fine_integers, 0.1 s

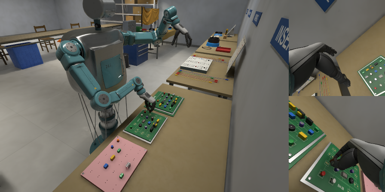R 405 26 56, 4 -1 -100, 100 -3 4, 4, tips 15 33 124, 16 58 126, 7 45 63. L 471 350 448, 0 0 -100, -100 0 0, 96, tips 15 12 123, 21 -106 124, 4 -106 125. Base. Camera 754 -714 682, -40 75 -53, 88 48 1
40519,2642,5577,22258,21652,407,377,1528,3279,12444,1573,5824,12558,692,4487,6297,47052,34980,44849,-22203,22192,-37,9600,1520,1201,12309,2117,-10566,12424,411,-10619,12530,0,0,0

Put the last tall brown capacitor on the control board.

40501,2926,4098,22253,21690,472,0,1620,4761,11961,1796,4441,12066,689,4494,6295,47060,34938,44847,-22195,22181,-67,9600,1520,1201,12309,2117,-10566,12424,411,-10619,12530,-9,-28,1
